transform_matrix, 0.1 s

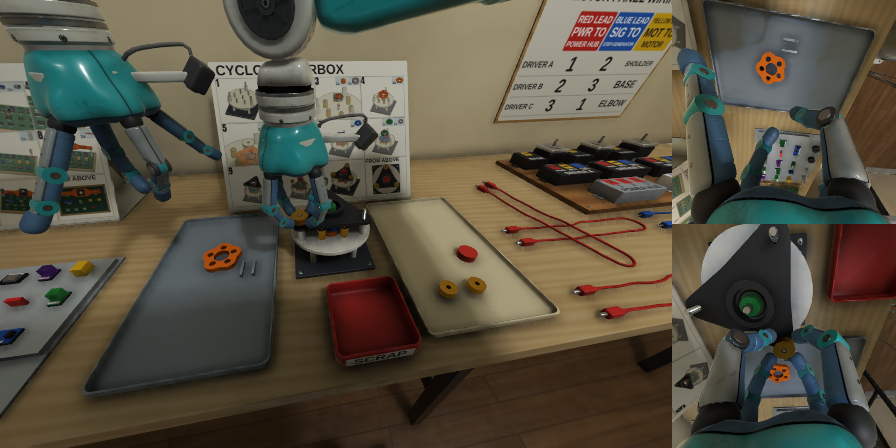R 429 -10 99, 0 0 -100, -64 77 0, 27, tips 0 -20 123, 20 0 123, 0 20 122, -21 0 123. L 427 156 160, -1 0 -100, -61 -79 0, 22, tips 0 18 123, 92 0 112, 0 -18 123, -91 0 113. Base. Head -10 38. Camera 162 -15 287, 77 -14 -62, -18 -98 0
right matrix: -0.768 -0.641 0.004 0.429 -0.641 0.768 -0.001 -0.010 -0.002 -0.003 -1.000 0.099; gripper: 0.027; thumb: 0.000 -0.020 0.123; index: 0.020 0.000 0.123; middle: 0.000 0.020 0.122; ring: -0.021 0.000 0.123
left matrix: 0.789 -0.614 -0.005 0.427 -0.614 -0.789 0.004 0.156 -0.006 0.000 -1.000 0.160; gripper: 0.022; thumb: 0.000 0.018 0.123; index: 0.092 0.000 0.112; middle: 0.000 -0.018 0.123; ring: -0.091 0.000 0.113
base: 0.000 0.000 0.000
head: -0.176 0.664

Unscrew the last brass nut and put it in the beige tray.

right matrix: -0.984 -0.180 0.004 0.429 -0.180 0.984 0.002 -0.010 -0.004 0.001 -1.000 0.099; thumb: 0.000 -0.021 0.123; index: 0.021 0.000 0.123
left index: 0.096 0.000 0.108; middle: 0.000 -0.017 0.123; ring: -0.095 0.000 0.109
